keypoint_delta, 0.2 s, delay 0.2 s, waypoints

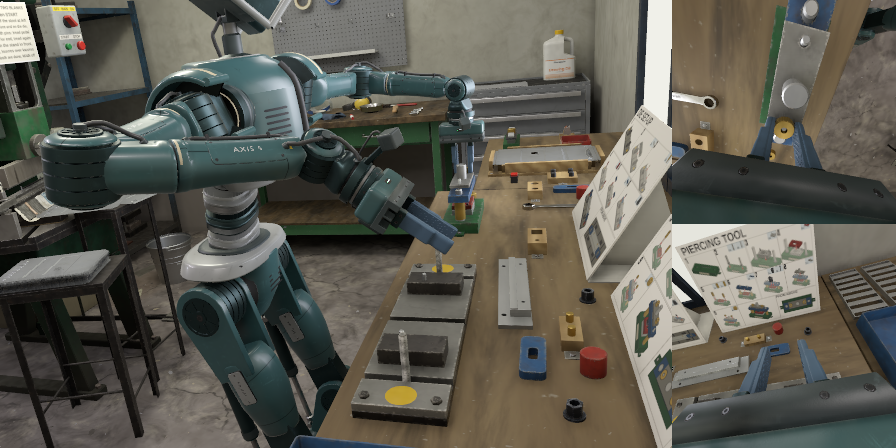R 117 279 753, 77 59 -23, -29 1 -96, 38. L 297 373 1516, 0 100 1, -95 0 31, 25. Base. Camera 502, -4 31 95, 99 12 0

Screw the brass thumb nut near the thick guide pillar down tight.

R501500501499500495501500503 L499499500532501502471501499 B500500500
